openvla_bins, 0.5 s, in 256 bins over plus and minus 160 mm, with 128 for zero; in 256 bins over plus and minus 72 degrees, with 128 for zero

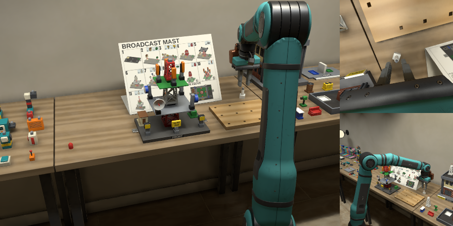R 329 -134 1565, 1 88 48, -97 13 -22, 28. Camera 707, 0 -88 -48

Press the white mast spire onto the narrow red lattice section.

128 150 140 129 129 128 65
